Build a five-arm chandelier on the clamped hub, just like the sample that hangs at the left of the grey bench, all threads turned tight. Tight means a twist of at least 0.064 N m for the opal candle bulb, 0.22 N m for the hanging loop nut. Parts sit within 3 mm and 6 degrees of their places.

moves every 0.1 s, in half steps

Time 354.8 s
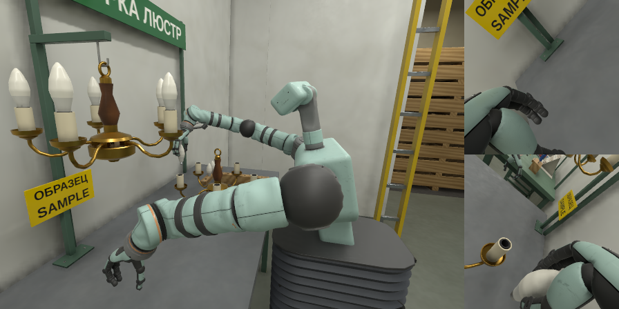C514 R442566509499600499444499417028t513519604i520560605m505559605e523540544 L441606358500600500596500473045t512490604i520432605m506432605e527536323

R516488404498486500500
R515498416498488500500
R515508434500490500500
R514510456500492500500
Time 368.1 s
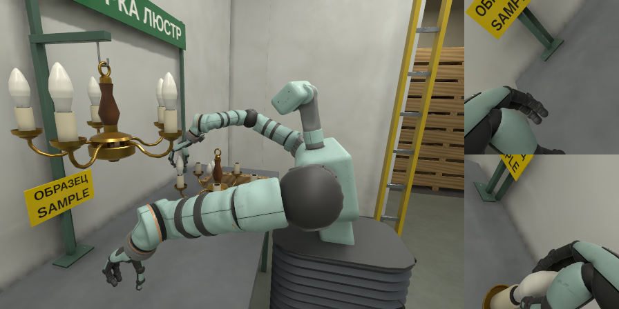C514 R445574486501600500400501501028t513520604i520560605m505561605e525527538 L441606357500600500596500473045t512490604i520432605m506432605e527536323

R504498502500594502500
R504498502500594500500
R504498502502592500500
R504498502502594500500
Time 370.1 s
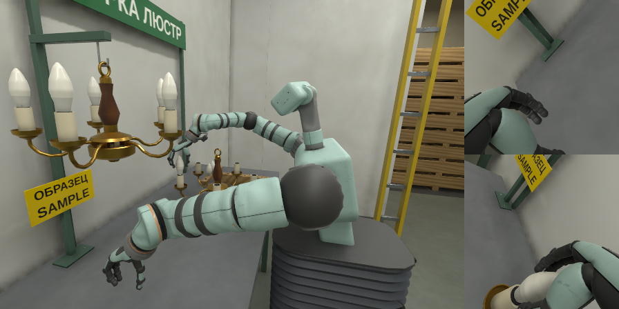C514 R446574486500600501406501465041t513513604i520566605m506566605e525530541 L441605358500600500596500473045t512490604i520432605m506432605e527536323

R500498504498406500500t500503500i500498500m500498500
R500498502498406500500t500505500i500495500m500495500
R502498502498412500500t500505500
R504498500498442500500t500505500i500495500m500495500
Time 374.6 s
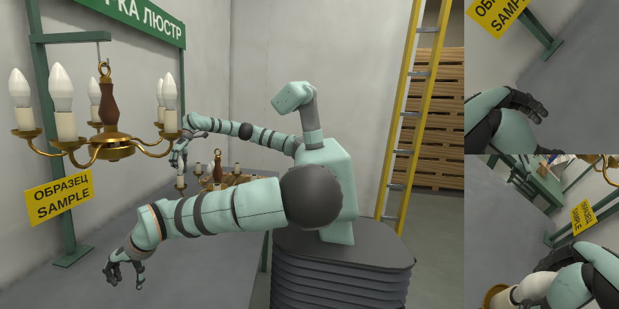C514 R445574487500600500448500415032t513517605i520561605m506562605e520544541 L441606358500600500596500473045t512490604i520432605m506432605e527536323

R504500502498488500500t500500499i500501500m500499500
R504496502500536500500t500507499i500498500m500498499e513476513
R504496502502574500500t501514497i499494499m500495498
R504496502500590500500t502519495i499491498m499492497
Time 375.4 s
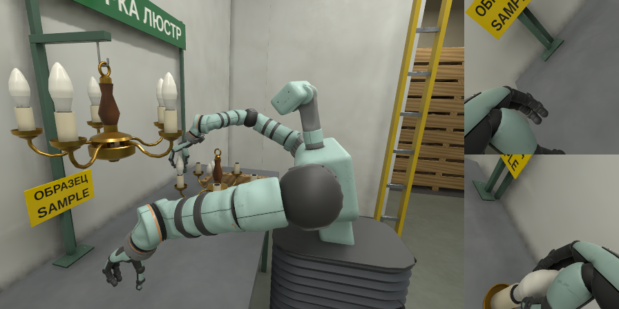C514 R446574487501600500400501503028t512519604i520560605m506560605e525526538 L441606357500600500596500473045t512490604i520432605m506432605e527536323

R502496500500594502500
R502496500502596502500
R504496502502594500500t502516496i499492498m499492497
R504496502502594500500t502515496m499493497
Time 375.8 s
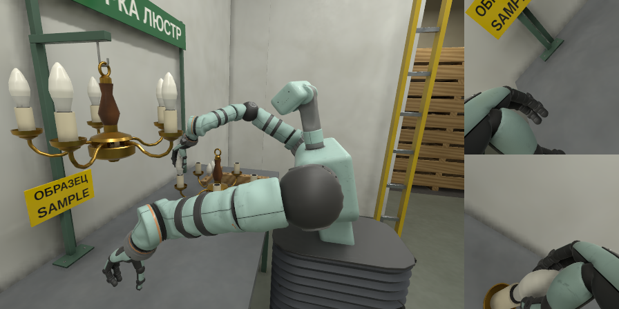C514 R446575487501600499426501567028t513519604i520560605m505559605e522517521 L441606357500600500596500473045t512490604i520432605m506432605e527536323

R502496502502594500500t501511497i499494499m500495498
R502496502502594500500t500504500i500498500m500498500
R504494500502588502500t499500500i500501500m501501500
R504494498502554502500t500499500i500502500m500502500
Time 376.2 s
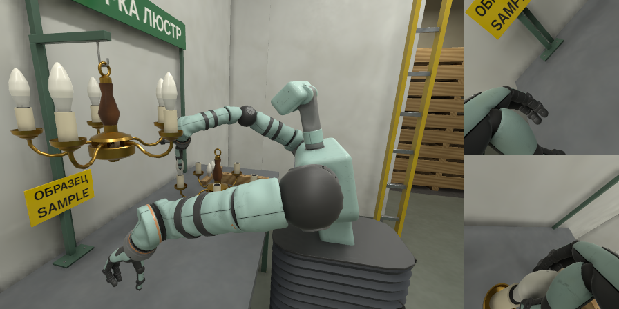C514 R445574486500600500483500598031t512517605i520561605m506561605e517521499 L441606357500600500596500473045t512490604i520432605m506432605e527536323

R504496500502512500500t500499500i500502500m500502500
R506498501502464500500t501498500i500502500m500502500
R506498503500426500500t500495500i500505500m500505500e517464569
R504496504500410500500t500496500i500504500m500504500
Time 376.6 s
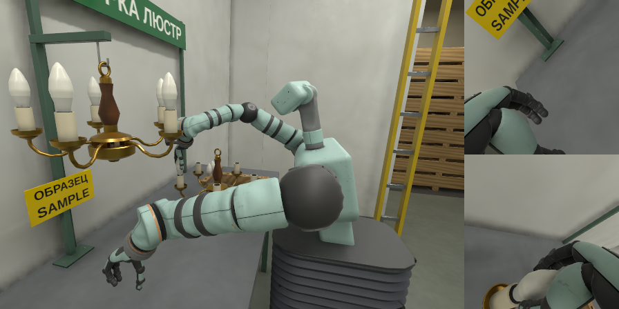C514 R446575487501600501451500587038t513514605i520565605m506565605e519518505 L441605358500600501596500473045t512490604i520432605m506432605e527536323

R502496502498406500500
R502496500498406500500
R502498502498406500500
R502498502498406500500
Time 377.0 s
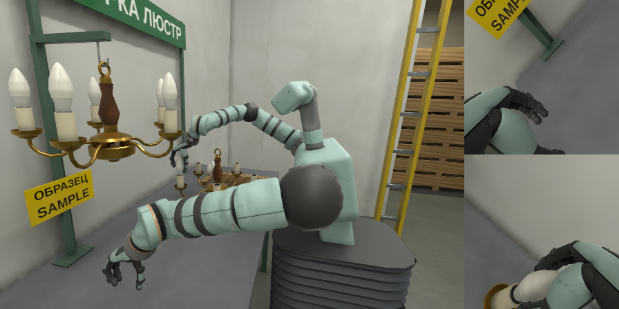C514 R446574486501600501406500533041t512513605i520566605m506566605e523519526 L441606358500600501596500473045t512490604i520432605m506432605e527536323

R502496502498406500500
R502496504498406500500
R502498504498408500500
R502498504498408500500
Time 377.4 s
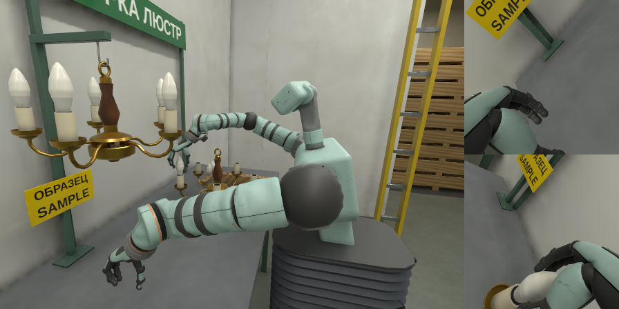C514 R446574486500600501407501464041t512513605i520566605m506566605e525530541 L441605358500600500596500473045t512490604i520432605m506432605e527536323

R500498504500406500500t500504500i500497500m500497500
R500500502498406500500t500506500i500495500m500495500
R502500502498414498500t500506500i500495500m500495500
R504500502498446500500t500505500i500495500m500495500
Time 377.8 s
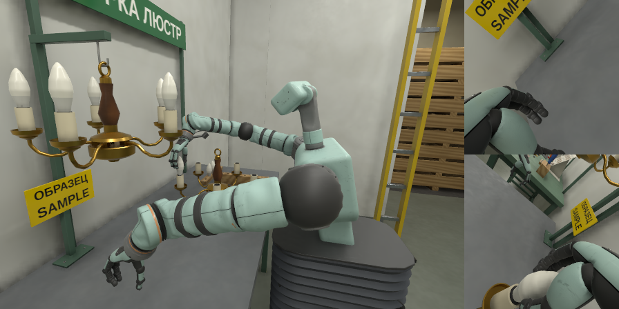C514 R445574487500600500448500415032t513517605i520562605m505562605e520543541 L441606358500600500596500473045t512490604i520432605m506432605e527536323

Rt500504499i500499499m500499499
Rt501511497i499496499m500496498
R504496502500500500500t501518495i499493498m500493497
Ri499492499m500492498
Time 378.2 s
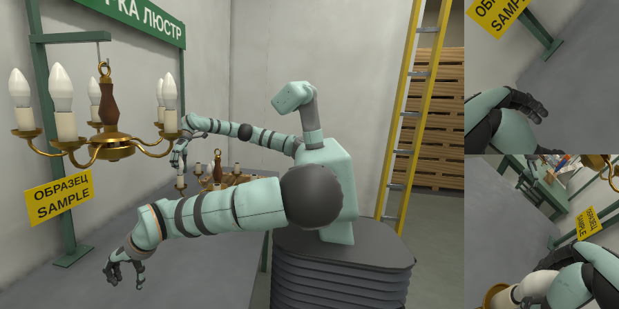C514 R446574487500600500451500413028t513520604i520561605m506561605e519545540 L441605358500600500596500473045t512490604i520432605m506432605e527536323

R502496500500506500500t501517495i499491498m500491497
R502496500500540500500e511478513
R502494502500576500500t501518495
R504494502500590500500m499492498
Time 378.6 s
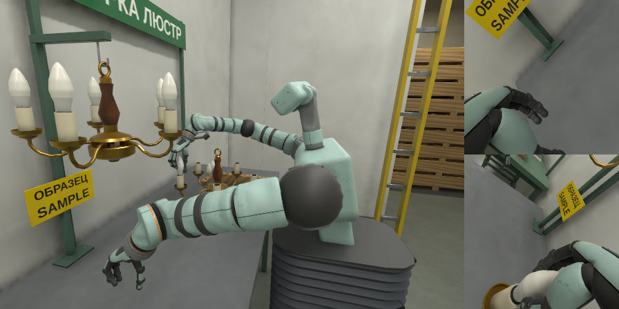C514 R445575487500600501422501437028t513519604i520560605m506560604e522540543 L441606358500600500596500473045t512490604i520432605m506432605e527536323

R504494500500592500500
R502494500500594500500
R502496500500594500500e501434450
R504496502500594502500
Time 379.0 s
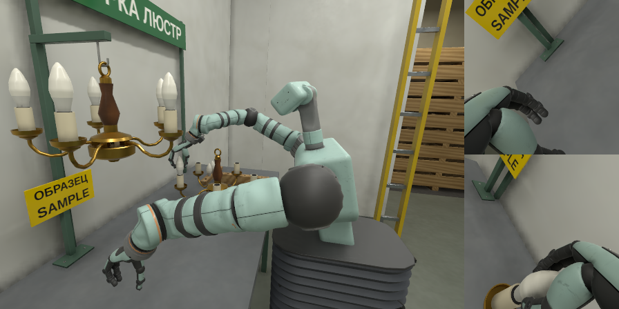C514 R445575486501600500400501503028t512519604i520560605m505560605e525525538 L441606357500600500596500473045t512490604i520432605m506432605e527536323

R504494502500594502500
R502494502500594500500
R502496502502594500500
R504496502502594500500
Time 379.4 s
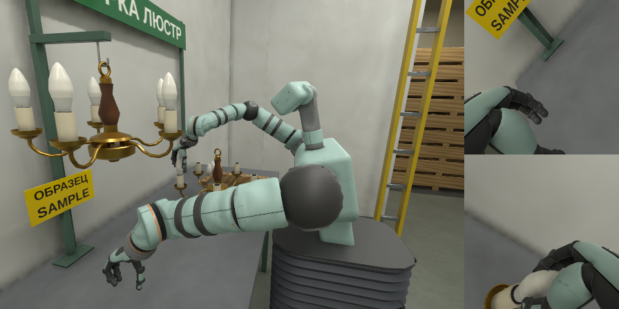C514 R445575487500600499427500568028t512519604i520560605m505560605e522517520 L441606357500600500596500473045t512490604i520432605m506432605e527536323

R504496500502594500500t502514497i499494499m500494498
R504496500502594498500t500505500i500498500m500498500
R506494499502586500500t500499500i500501500m500501500
R506494499500552500500t499499500i500501500m500501500
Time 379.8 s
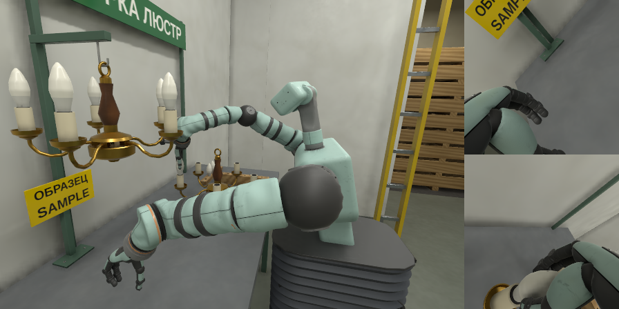C514 R445574487500600500483500599031t513518605i520561605m505562605e517521498 L441606357501600500596500473045t512490604i520432605m506432605e527536323

R506496499500510500500t500499500i500502500m500502500
R506498501502462500500t500498500i500502500m500502500e502492540
R504498502500424500500t500496500i500504500m500504500
R504498502498408500500m500502500
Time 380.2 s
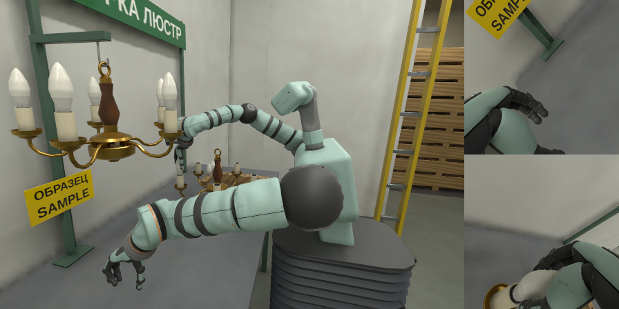C514 R445574486500600500450500586037t512515604i520565605m505565605e519519506 L441605358500600500596500473045t512490604i520432605m506432605e527536323

R504498502500404500500t500497500i500502500
R502498502500404500500
R502498502498404500500m500501500
R502498502498404500500
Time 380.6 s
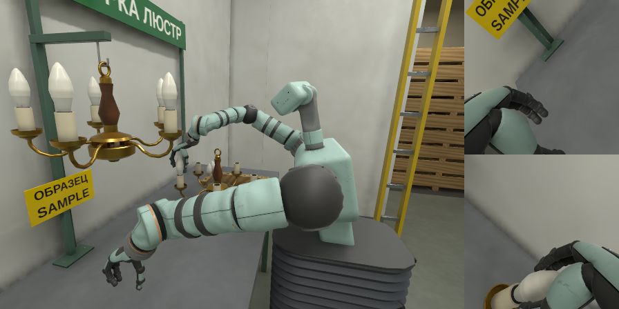C514 R446574486500600501405500531040t512513604i520566605m505566605e522521528 L441606358500600501596500473045t512490604i520432605m506432605e527536323

R502496502498404500500
R502498504500406498500
R502498504500406500500
R502498502498404500500
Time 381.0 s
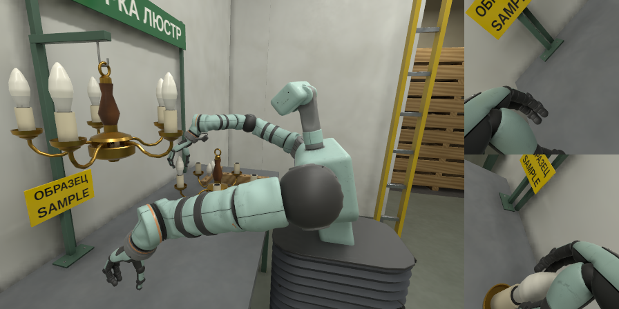C514 R446574486500600502408501461040t512513604i520566605m505566605e524533542 L441606358500600500596500473045t512490604i520432605m506432605e527536323

R502498504498404498500
R502500504498404498500
R502500502498404500500t500503500i500497500m500497500
R502498500498406500500t500505500i500495500m500495500
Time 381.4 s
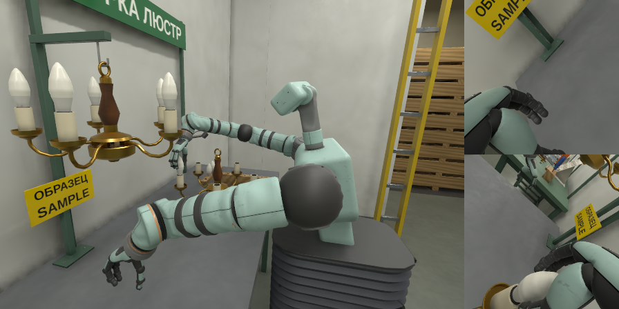C514 R445574487500600501457501410038t512514605i520564605m505565605e519545540 L441606358500600500596500473045t512490604i520432605m506432605e527536323

R502498500498412500500m500495500
R504500500498444500500t500505500i500495500m500495500
R506500499500488498500t500501500i499500500m500499500
R506498501502538498500t501508499i500498500m500498499
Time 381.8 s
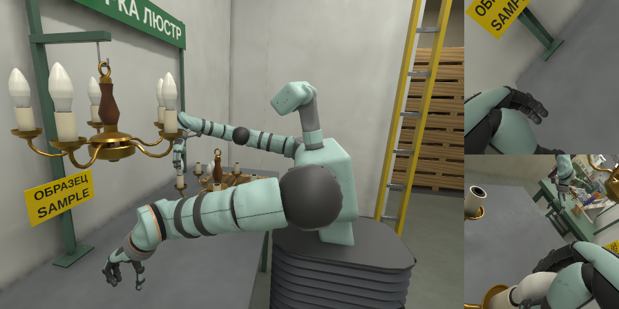C514 R445574486500600500484500401032t512516605i520561605m505561605e514548529 L441606357500600500596500473045t512490604i520432605m506432605e527536323

R504498502502576500500t502515497i499495499m500495498
R504498502500592500500t502519495i499492498m500492497
R504498502498594500500
R504498500498594500500t502518495i499490498m500490497
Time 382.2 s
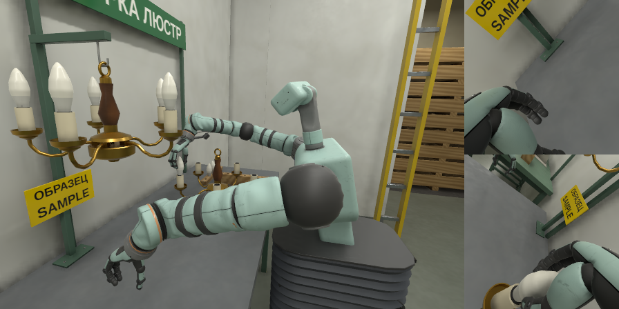C514 R445574487500600501425501433028t512520604i519560605m505561605e521544542 L441605358500600500596500473045t512490604i520432605m506432605e527536323

R504498500500596500500
R504498500500596502500
R504498500500594502500
R504496502500594500500
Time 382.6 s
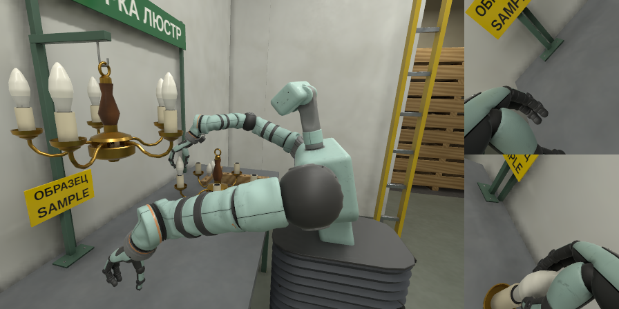C514 R446575486501600500400501498028t512520604i520560605m505561605e524531540 L441606357500600500596500473045t512490604i520432605m506432605e527536323

R502498502500596500500
R502498502500596502500
R504496502502596502500
R504496502502596500500
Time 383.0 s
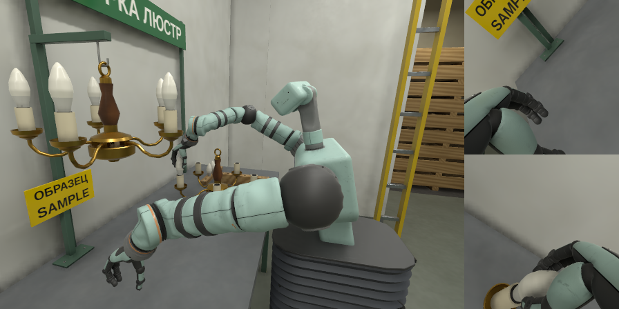C514 R445575486501600499424501565028t512520604i520560605m506560605e521521524 L441606357500600500596500473045t512490604i520432605m506432605e527536323

R502498502502590500500
R504496502502556502500
R504496502502520502500
hold
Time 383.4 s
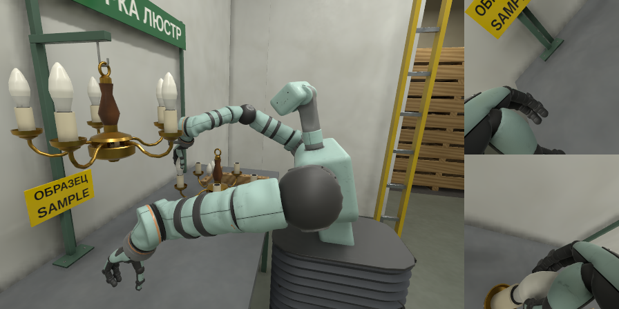C514 R445575486500600500449500586028t509520604i520559605m506561605e518520511 L441606358501600500596500473045t512490604i520432605m506432605e527536323

hold
Rt505513497i499493498m499492498
Rt502504499i500498499m500497499
Rt500499500i500501500m500501500
Rt500499500i500501500m500501500
Rt500498500i499502500m500502500
R504496502t500498500i499502500m500502500
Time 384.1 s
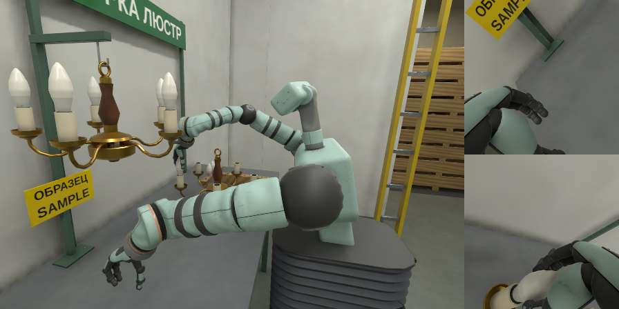C514 R445574486500600500450500586033t509517604i521562605m506563605e518520510 L441606358500600500596500473045t512490604i520432605m506432605e527536323

Rt500494500i499505500m500505500
Rt502494500i500506500
hold
Rt503498500i500502500
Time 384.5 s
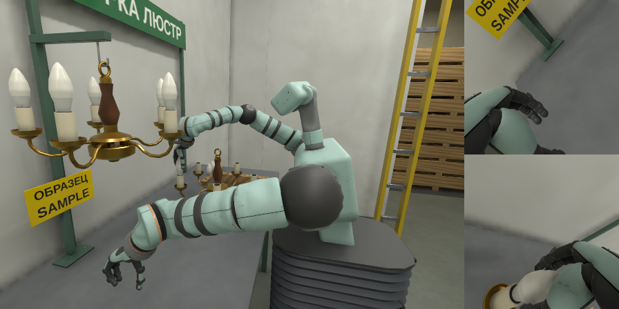C514 R445574486500600500450500586044t511512604i520568605m506568605e518520510 L441606358500600500596500473045t512490604i520432605m506432605e527536323

hold
hold
R504496502
R504484502
R502468502t500498500i500501500m499501500
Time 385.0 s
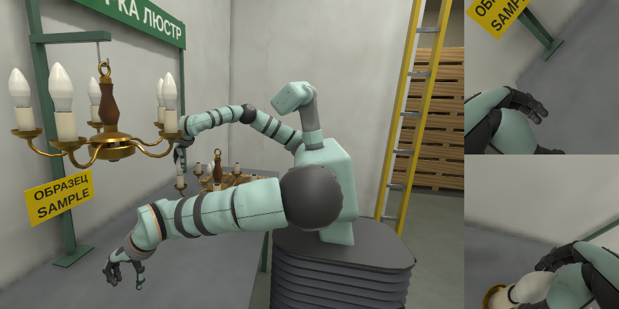C514 R445572486500600500450500586044t512512604i520568605m506568605e518520510 L441606358500600500596500473045t512490604i520432605m506432605e527536323

R502444502500496500500
R504422504500492500500
R508412515500484500500
R509416529500476500500
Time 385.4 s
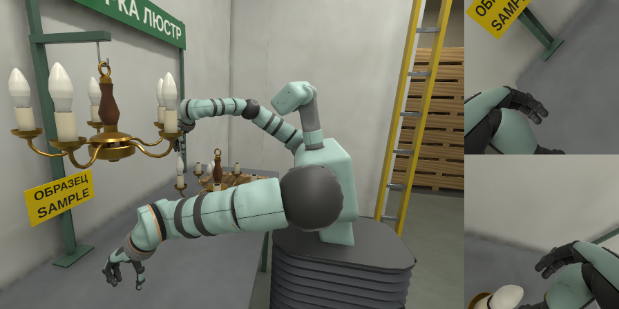C514 R446556488500600501442500581046t512510604i520569605m505569605e522514511 L441606357500600501596500473045t512490604i520432605m506432605e527536323

R512444553498472500500
R516478575500472500500
R521510588500472500500
R524530592500470500500
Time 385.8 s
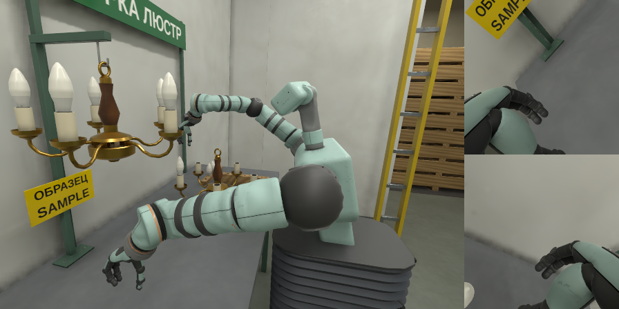C514 R449554505500600500425500567046t512510604i520569605m505569605e528513529 L441606358500600500596500473045t512490604i520432605m506432605e527536323

R526542592500468500500
R528548592500468500500
R528550590500468500500
R527552588500468498500
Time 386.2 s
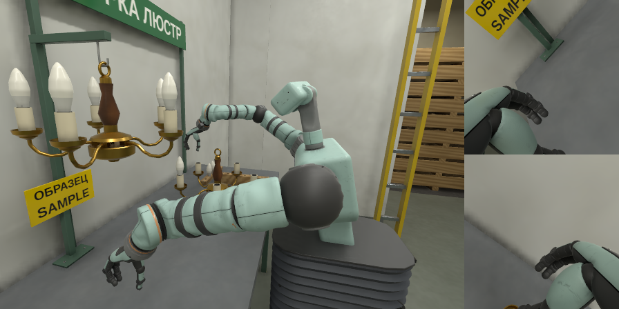C514 R454565524500600501411499546046t512510604i520569605m505569605e538522552 L441606358500600501596500473045t512490604i520432605m506432605e527536323

R528552590500468498500
R528550590498468500500
R530548589498468500500
R530548591500468500500
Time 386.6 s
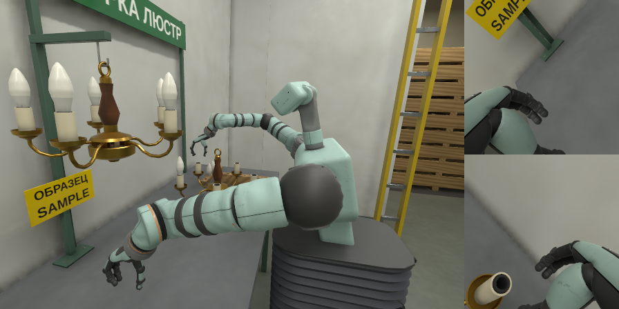C514 R460577544500600500403500523046t512510604i520569605m505569605e551533566 L441605358500600501596500473045t512490604i520432605m506432605e527536323

R526546594500466500500e548532533
R526542594500466500500
R524540596500468500500
R522538596500468500500
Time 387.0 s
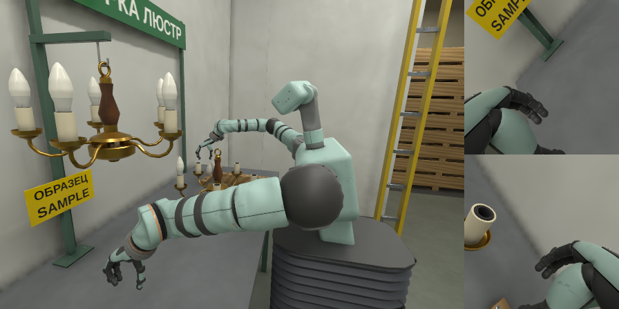C514 R465587565500600500400500498046t512510604i520569605m505569605e561540573 L441605358500600500596500473045t512490604i520432605m506432605e527536323

R520536596500468500500
R518534593502468500500
R515528581502472500500
R511522563502478500500
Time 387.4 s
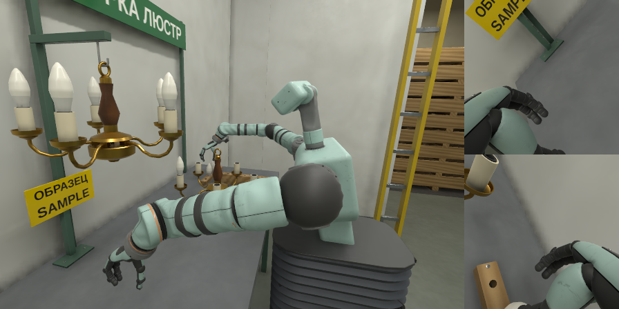C514 R468594584500600500403500476046t512510604i520569605m505569605e562547574 L441605358500600500596500473045t512490604i520432605m506432605e527536323

R507514544502484500500
R505508526502490502500
R503502512
R504498504500500500500
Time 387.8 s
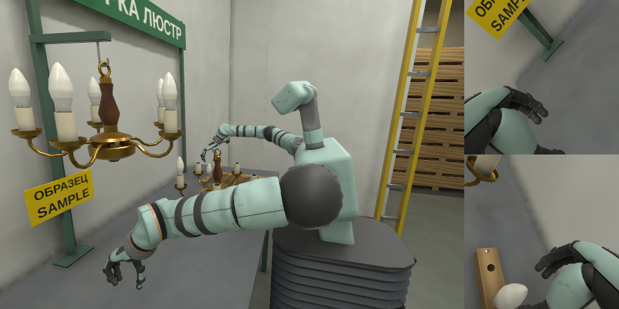C514 R469596589499600500405500470046t512510604i520569605m505569605e559551574 L441605358500600500596500473045t512490604i520432605m506432605e527536323

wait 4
R502496498
hold
R502496498
hold
hold
hold
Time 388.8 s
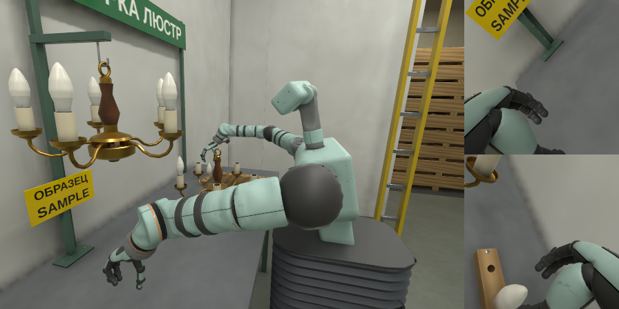C514 R468596589500600500405500470046t512510604i520569605m505569605e559551574 L441605358500600500596500473045t512490604i520432605m506432605e527536323

R502510498
R502526498
R502544500
R502554500e490518499
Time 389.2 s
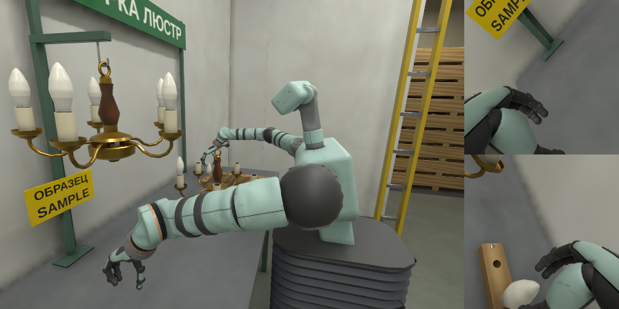C514 R468603589500600500405500470046t512510604i520569605m505569605e559553574 L441605358500600500596500473045t512490604i520432605m506432605e527536323

R502552498500500500500e488520499
R502542498
R502522500
hold
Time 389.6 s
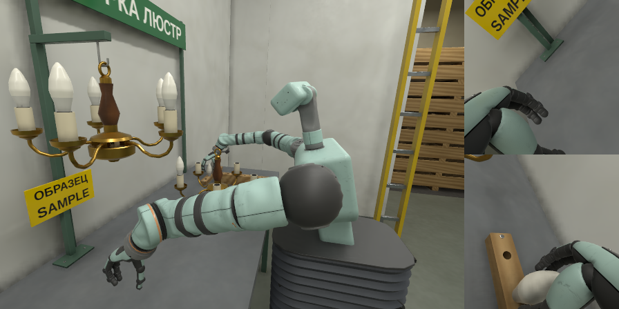C514 R468611589500600500405500470046t512510604i520569605m505569605e558557574 L441605358500600500596500473045t512490604i520432605m506432605e527536323

hold
Rt500504500i500497500m500497500
Rt500506500i500491500m500492500
Ri500490500m500490500
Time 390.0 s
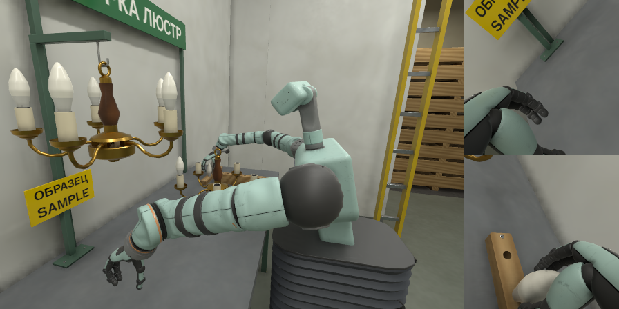C514 R468611589500600500405500470037t512513604i520563605m505564605e558557574 L441605358500600500596500473045t512490604i520432605m506432605e527536323

Rt500504500i500495500m500495500
Rt500504500i500497500m500496500
Ri500498500
Rm500498499
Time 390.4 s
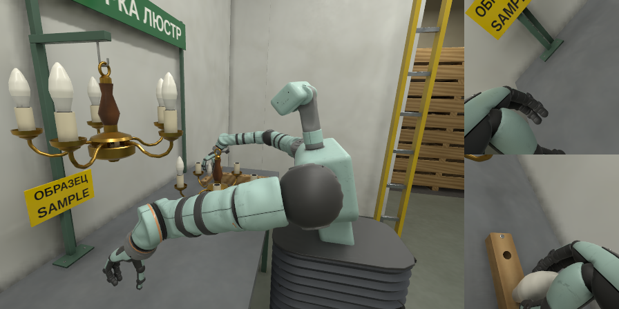C514 R468611589500600500405500470031t512516604i520560605m505559606e558557574 L441605358500600500596500473045t512490604i520432605m506432605e527536323

Rt501509499i499495499m500495498
Rt502517496i499492498m500492497
Rt502518496i499491498
Rt502519495i499490497m500491497
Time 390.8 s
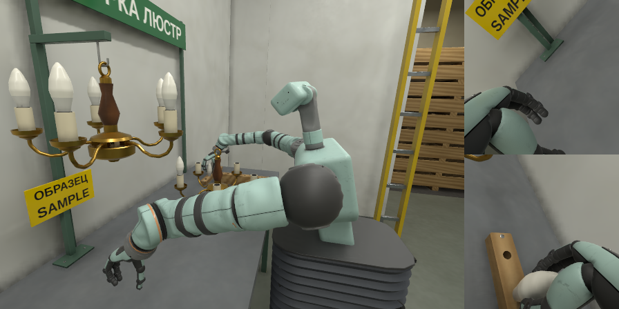C514 R468611589500600500405500470028t513518604i520559605m505558605e558557574 L441605358500600500596500473045t512490604i520432605m506432605e527536323

R502492498
R502484498
R502474500i498490498
R502468500
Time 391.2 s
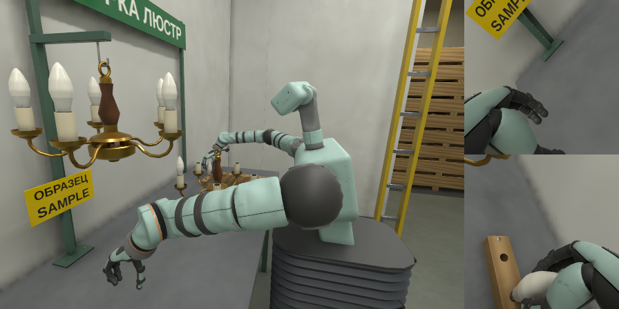C514 R468608589500600500405500470028t513518604i520558605m505558605e558556574 L441605358500600500596500473045t512490604i520432605m506432605e527536323

R502470498
R502478498
R502486500t501517496m500491498
hold
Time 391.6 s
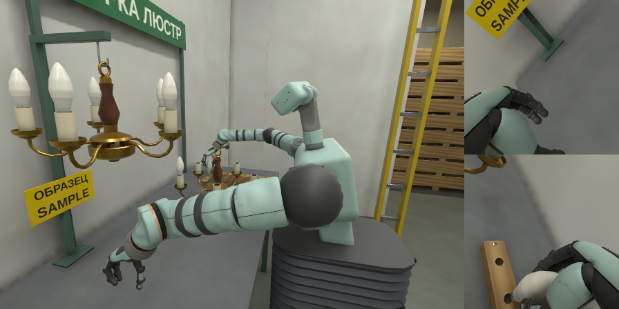C514 R468604589500600500405500470028t513517604i520558605m505558605e559554574 L441605358500600500596500473045t512490604i520432605m506432605e527536323

Rt501516496i499491498m500492498
Rt501515497i499492498m500493498
R504496496t500513497i500493498m500494498
R505488489500496500500t500512498
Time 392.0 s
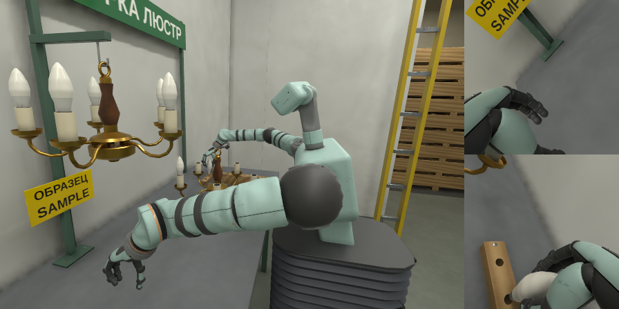C514 R468604588500600500405500470028t512517604i520558605m505558605e559554574 L441605358500600500596500473045t512490604i520432605m506432605e527536323

R508480479500492500500t500511498i499494499m500495498
R512466461500488500500
R514454442502482500500t501512498
R516446426500476500500
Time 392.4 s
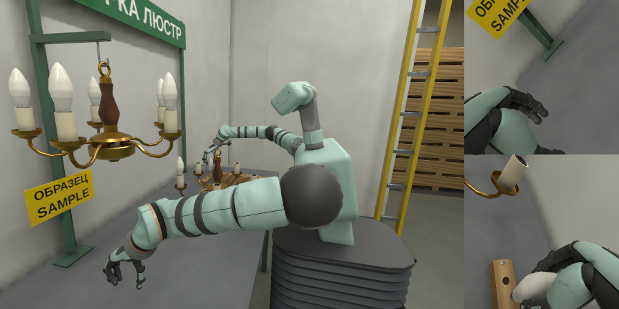C514 R470596579500600501409500459029t512517604i520558605m505558605e562550575 L441605358500600500596500473045t512490604i520432605m506432605e527536323

R515442414500474498500e506472497
R513444410500474498500e495470494
R508448407498472498500
R506450405498472500500t502512498m500495499
